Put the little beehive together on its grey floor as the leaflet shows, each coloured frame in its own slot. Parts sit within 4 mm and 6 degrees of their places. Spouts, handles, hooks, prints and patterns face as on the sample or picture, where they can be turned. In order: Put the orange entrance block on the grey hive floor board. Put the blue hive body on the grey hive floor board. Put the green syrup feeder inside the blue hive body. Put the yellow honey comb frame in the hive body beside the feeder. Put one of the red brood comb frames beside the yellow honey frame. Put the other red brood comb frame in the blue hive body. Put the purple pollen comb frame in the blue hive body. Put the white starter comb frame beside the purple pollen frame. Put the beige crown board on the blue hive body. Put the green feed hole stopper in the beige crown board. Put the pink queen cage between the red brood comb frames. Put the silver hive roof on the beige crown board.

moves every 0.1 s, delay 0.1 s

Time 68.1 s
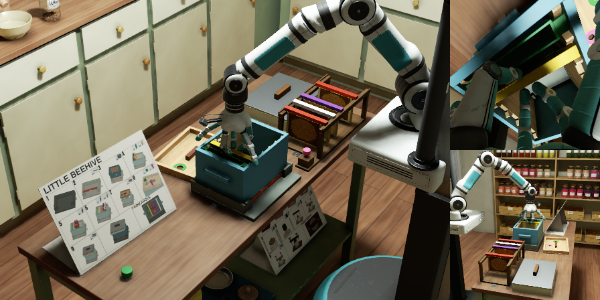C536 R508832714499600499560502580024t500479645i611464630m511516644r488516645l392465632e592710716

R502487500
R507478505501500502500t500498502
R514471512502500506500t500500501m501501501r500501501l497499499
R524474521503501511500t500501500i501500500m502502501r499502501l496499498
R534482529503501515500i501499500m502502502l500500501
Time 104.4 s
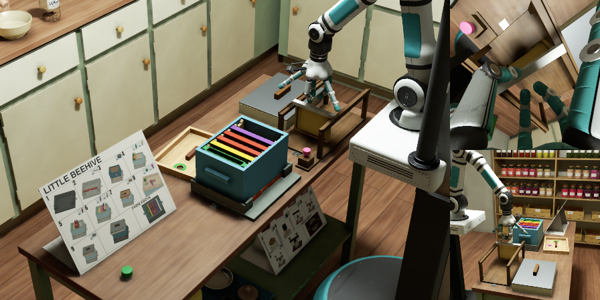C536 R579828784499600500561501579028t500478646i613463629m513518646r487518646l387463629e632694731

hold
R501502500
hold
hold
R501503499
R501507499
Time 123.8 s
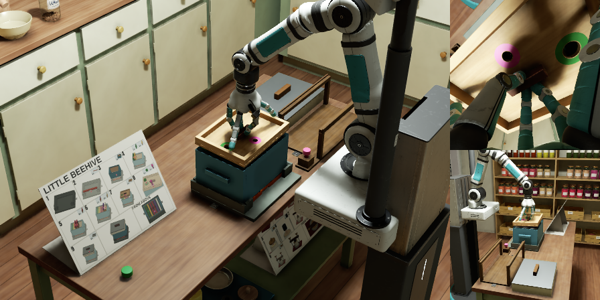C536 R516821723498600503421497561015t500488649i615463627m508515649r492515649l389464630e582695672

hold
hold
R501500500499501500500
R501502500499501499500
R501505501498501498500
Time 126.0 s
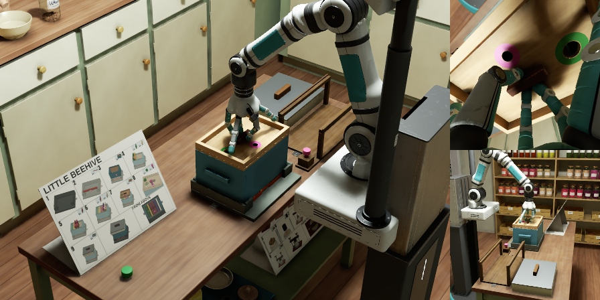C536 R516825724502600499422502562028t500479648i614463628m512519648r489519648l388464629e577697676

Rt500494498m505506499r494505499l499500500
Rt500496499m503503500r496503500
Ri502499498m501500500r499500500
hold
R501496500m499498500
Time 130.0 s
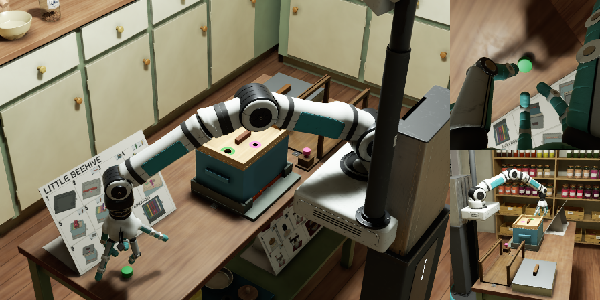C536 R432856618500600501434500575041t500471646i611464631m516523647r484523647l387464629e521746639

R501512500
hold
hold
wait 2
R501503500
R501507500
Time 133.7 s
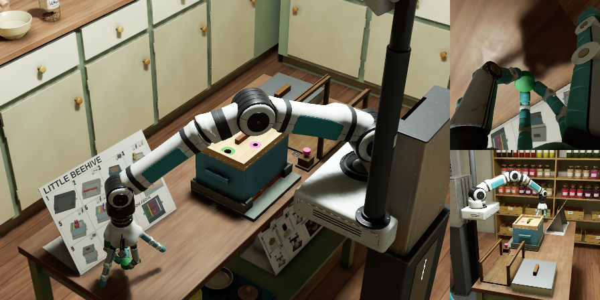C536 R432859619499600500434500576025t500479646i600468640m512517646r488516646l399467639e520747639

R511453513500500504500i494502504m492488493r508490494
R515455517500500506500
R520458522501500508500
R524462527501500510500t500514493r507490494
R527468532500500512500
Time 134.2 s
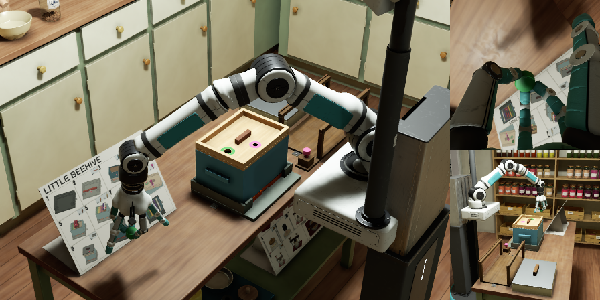C536 R438835626489599500435493575025t500479646i594470643m512517646r488517646l405469643e533724644

R530474535500500514500
R533479538501501514500
R534483539501501514500
R534485540501500512500
R534485541501500510500t500513493i500500499m493489493
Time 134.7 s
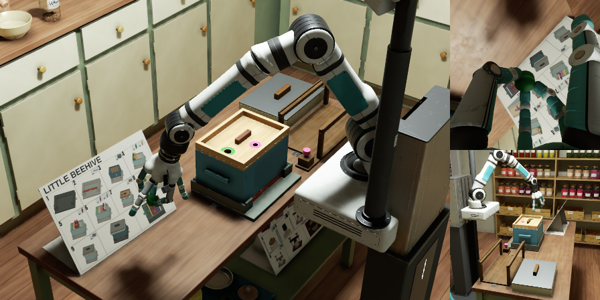C536 R453822645465594501439476576025t500479646i594470644m512517646r488516646l405469643e557703653

R534485541500500506500r507491494
R534485541500500503500i499500500
R533485541500501500500t500514492i497501501m492488493r507490494
R532485540500501497500t500517491i496501502m491487492r508488493
R532484540500500494500t500519489m490485490r510487491
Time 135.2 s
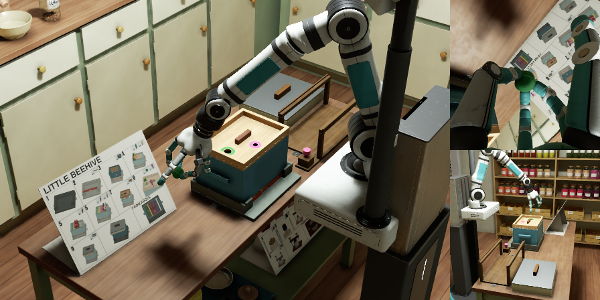C536 R470814666455589502442470576025t500479646i592470644m512517646r488516646l405469643e578695659

R532484541500500491500t500520488m489484490r510486491
R532484541500500487500
R531485541500500485500
R531488541500501484500m489484489
R531493541500501483500
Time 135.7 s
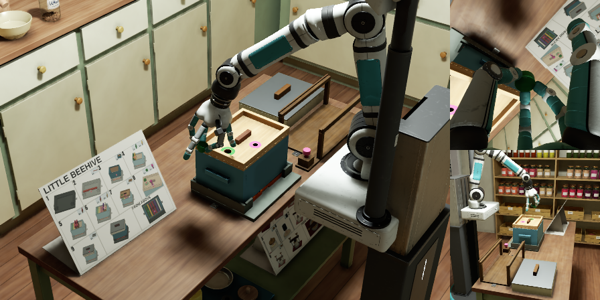C536 R487807687471596500438481576025t500479646i589471645m512517646r488516646l405469643e588693661

R530503540500500483500
R527513537500500485500
R520524527501500489500
R513530517501500493500
R507526508500501496500
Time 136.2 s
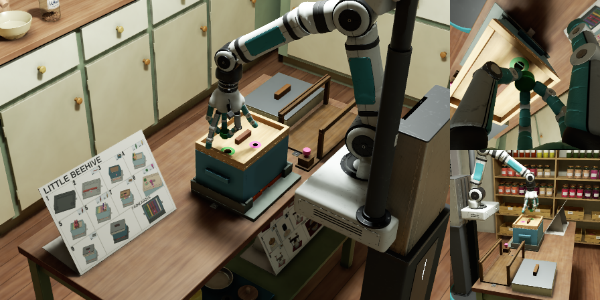C536 R502811706496600500435498576025t500479646i589471645m512517646r488516646l405469643e582694667

R504517503t500515492i499500500m492487493r508490494
R502507501t500514493m493488493
hold
R501499500i501500500r507490495
hold
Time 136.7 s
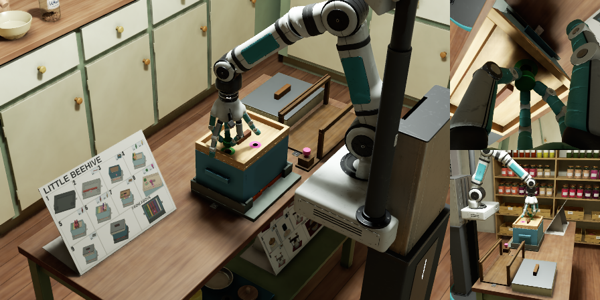C536 R504819708500600500436500576025t500479646i588471645m512517646r489516646l405469643e577696670

hold
Rt500513493m493489493r506491494
Ri509497494
Ri511496493
Ri511496493r506492495
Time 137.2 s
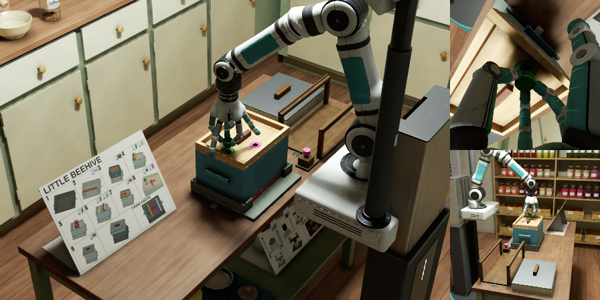C536 R504819708500600500436500576025t500479646i590471645m512516646r488516646l405469643e577696670

Ri512496492
Ri511497492
Ri510497492
hold
Ri504499496
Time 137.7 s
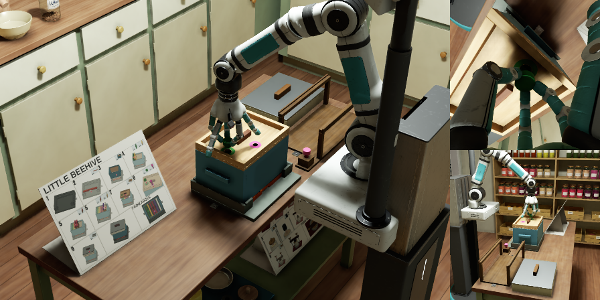C536 R504819708500600500436500576025t500479646i608465633m512516646r488516646l405469643e577696670

hold
hold
R502502500502500499500
R501504499503500499500
R500507499504500499500
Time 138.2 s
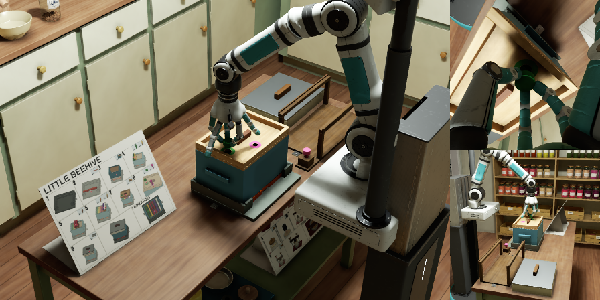C536 R504820708501600501436500577025t500479646i611464630m512516646r488516646l405469643e576696670

R500510499504500499500
R501511499503500499500
R502509500
R502509500
R502509500
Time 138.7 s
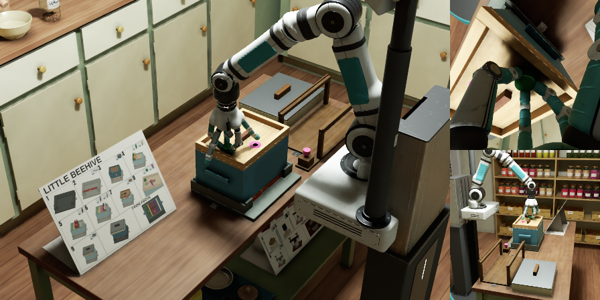C536 R504825708502600506436497576025t500479646i611464630m512516646r489516646l405469643e573697670

R502509500
R501507501
R501503500
R501499500
hold
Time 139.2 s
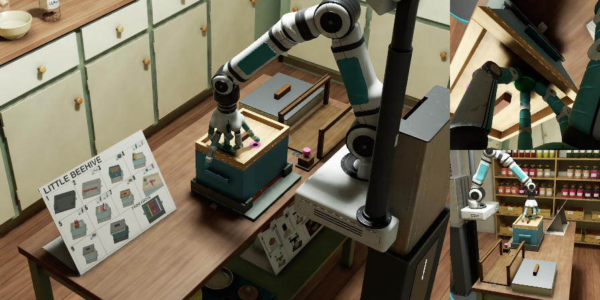C536 R504826708502600506436497576025t500479645i611464630m512517646r488517646l405469643e572697671

hold
R502499500t500510495m495491495r505493496l496499497
Rt500503499i501500500m498497499r502498499l498500499
Rt500499500i500499500m500501500r499500500l499500500
Ri499500500
Rt500499500m500500499r499501500
Rm501500500
Rt500497500i502500499m502502500r498503500l497499498
hold
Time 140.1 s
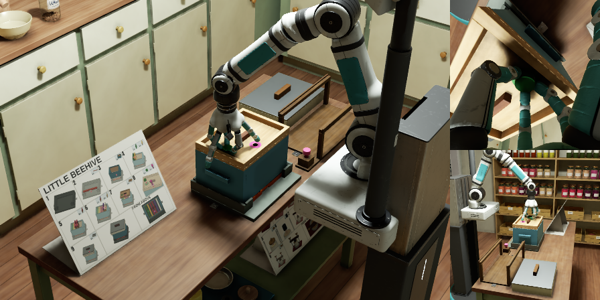C536 R504826708502600506436497576030t500477646i609465631m513518646r487519646l405469643e572697671

hold
Rm501501500l492497494
R501498501i501499500m501501500l491497493
R501493501t500499500l488496491
R502485501r499501500l491497492
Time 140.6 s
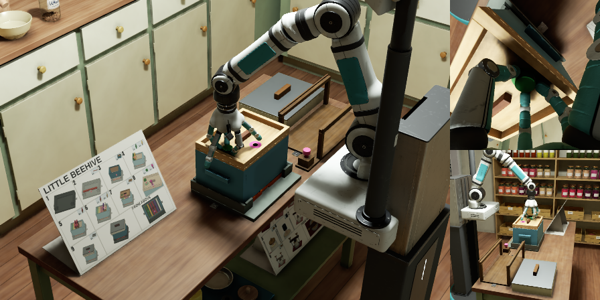C536 R504826708503600506436497576035t500474646i612464629m515520646r485521646l398467638e572697671

R503473501t500499501l493498494
R505463503501500501500
R510458512504500504500
R517462522506501507500m500501501l499499499
R525480532509502510500
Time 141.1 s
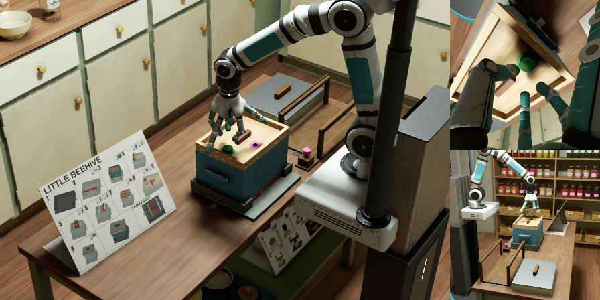C536 R505812710500600509436493576037t500473647i613463629m516521646r484522646l388464630e583694666

R530498540512503513500
R533508543513503514500
R535510543512502513500
R539511540509502511500
R544511536506503508500
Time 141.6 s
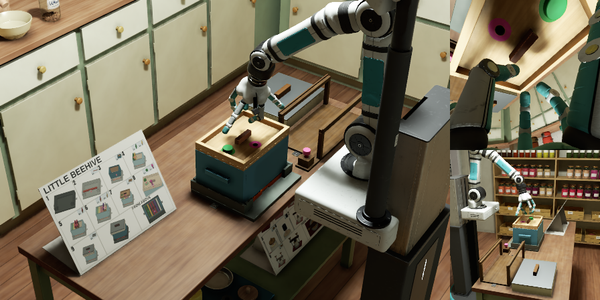C536 R520809730479594528443465575038t500473647i613463629m516522647r484522647l387463629e598692660

R549511528501503504500
R552510520497503499500
R554509512492504494500
R555510505488504490500
R556510501486503488500
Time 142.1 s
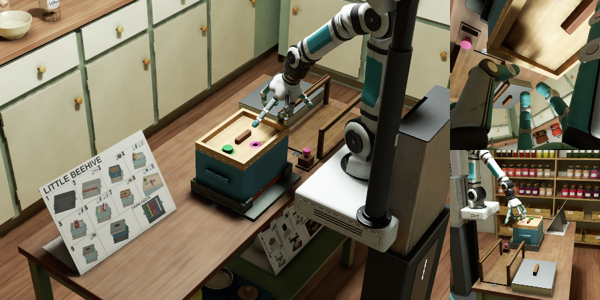C536 R545814743476593528449464578038t500473647i612463629m516522647r484522647l387463629e601692658

R554511500485503488500
R547520501486503488500
R538532503488502489500
R523542506492502492500
R510548507496501495500
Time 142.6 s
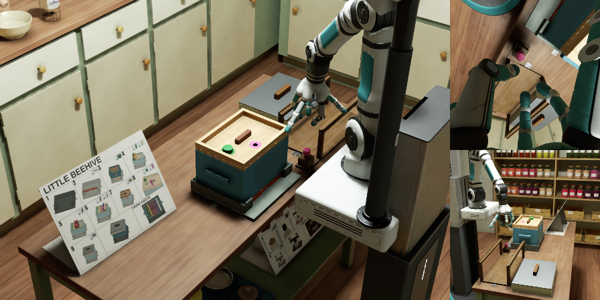C536 R571824743496600505449494586038t500473647i612463629m516522647r484522647l387463629e597692669

R501547507
R497542506499500499500
R497531504
R498519503
R499508501
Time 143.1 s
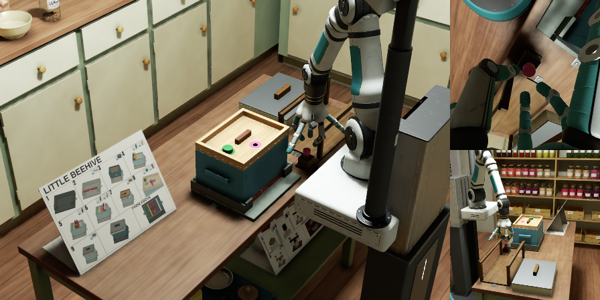C536 R573846746500600500449500586038t500473647i612463629m516522647r484522647l387463629e590699692

hold
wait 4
R500500499
hold
hold
hold
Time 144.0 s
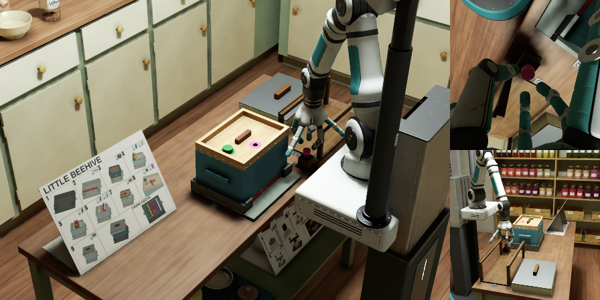C536 R572849746500600500450500586038t500473647i612463629m516522647r484522647l387463629e589700694

R499505501t500502499m499498499r500499500
R498510502500501500500t500505498i499500501m497496498r502497499l502501501
R498513502t500501500i500500499m499499500r501499500l500501500
R498514501t500501499m499499499r501499499
R499513501t500498501m501501501r500500501l498499499
R500510500i504499496
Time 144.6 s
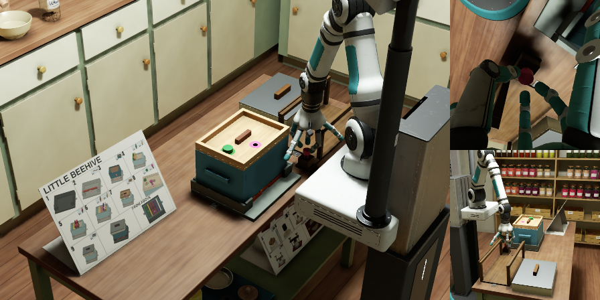C536 R571854747500600500450500587033t500476646i610464631m514520646r485520646l388464630e587703699

Rt500499501i504499496
R501501499
Ri504499496l499500499
hold
Rt500502500i503499497m499498500r502498500
Rt500505500m497496500r504495500
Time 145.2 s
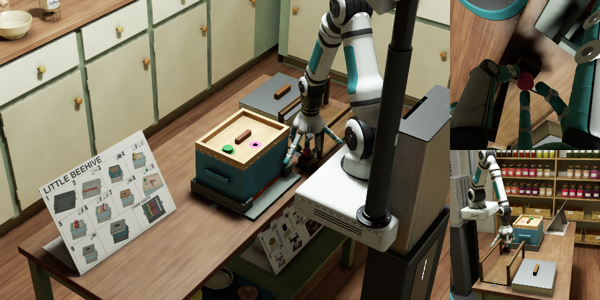C536 R571857747500600500450500587035t500475647i610464631m515521647r485520647l389464631e586705701

Rt500505500m497496500
Rt500503499m498498499r502497499
Rt500510495i501500499m494492495r506492495l501500500
Rt500502499i503499498m499498499r502498499l498500498
Rt500505498i501500499m497496498r504495498l500500499
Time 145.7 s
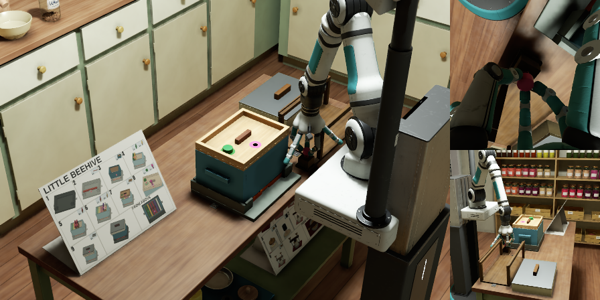C536 R571857747500600500450500587022t500481645i610465632m511516646r489515646l390464632e586705701

Rt500510495i498500501m494492496r506491495l501500501
R501498500t500515492i494502505m492489493r508488492l504501503
R501494500t500513493i494502505m493491494r507490493l505502504
R500488499t500511494i494502505m494492495r506491495l505502504
R500480499t500510495i494502505m494493496r505492496l506502504
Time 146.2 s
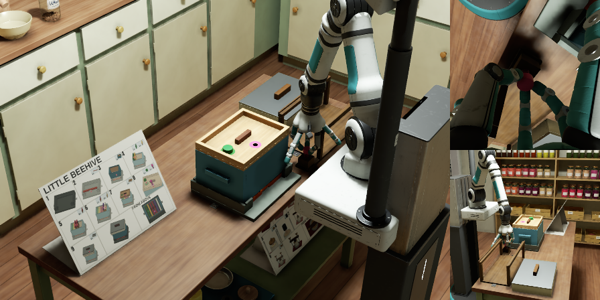C536 R571855747500600500450500587020t500481646i605466635m511515645r490514646l396466637e587704701

R501473499i494502504l506502504
R503466497i494502504m495493496r505493495
R505460494t500509496m495494497r505493496l505501503
R506456493500501500500t500508496i495502503m496494497l505501503
R505453492500502500500r504494496
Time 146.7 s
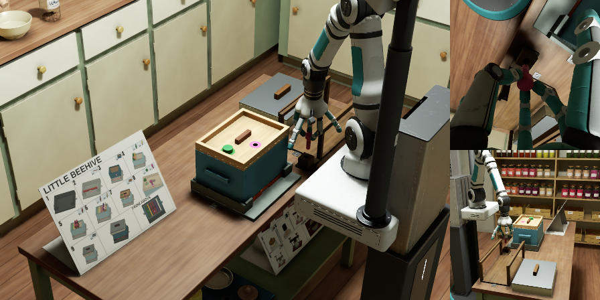C536 R572838746500600500450500587021t500481646i598468641m511515646r490514646l403468642e591697687

R503452491501502501500t500507497i496501502m496495497r504494497
R502451490501503501500t500506497i497501502r504495497l502501501
R499452489501505501500i497501501m497496497r503495497
R495453488502507502500t500505497i497501501m497496498r503496497
R488459485503511504500m497497498l501501500
